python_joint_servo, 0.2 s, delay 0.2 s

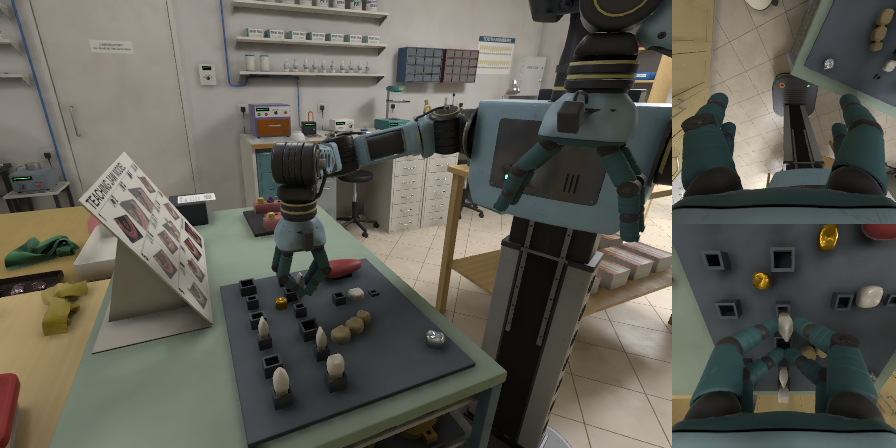R joints 72 41 -66 84 -105 100 60, 540 -231 85, 0 0 -100, -93 37 0, 10, tips 18 -11 131, 19 15 131, -19 7 129, -19 -7 129. L joints 98 34 -66 106 -74 115 -13, 398 106 280, 0 0 -100, 0 -100 0, 112, tips 19 66 131, 19 -66 131, -19 -66 131, -19 66 131. Torso joints 710. Base. Camera 868 197 418, -64 -67 -37, -72 69 0
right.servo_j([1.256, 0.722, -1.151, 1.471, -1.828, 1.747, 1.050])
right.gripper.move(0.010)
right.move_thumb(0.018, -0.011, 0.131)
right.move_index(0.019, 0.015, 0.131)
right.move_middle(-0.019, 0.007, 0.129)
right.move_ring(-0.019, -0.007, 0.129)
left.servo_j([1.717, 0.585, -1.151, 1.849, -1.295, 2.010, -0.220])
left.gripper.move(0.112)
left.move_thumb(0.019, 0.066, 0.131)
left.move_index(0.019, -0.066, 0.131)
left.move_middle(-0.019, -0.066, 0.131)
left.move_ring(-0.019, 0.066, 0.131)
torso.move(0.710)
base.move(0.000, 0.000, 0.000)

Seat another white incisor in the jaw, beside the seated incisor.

right.servo_j([1.289, 0.907, -1.074, 1.649, -1.727, 1.851, 1.046])
right.gripper.move(0.000)
right.move_thumb(0.018, -0.004, 0.128)
right.move_index(0.019, 0.004, 0.127)
right.move_middle(-0.019, 0.004, 0.128)
right.move_ring(-0.019, -0.005, 0.128)
left.servo_j([1.718, 0.585, -1.150, 1.849, -1.295, 2.011, -0.218])
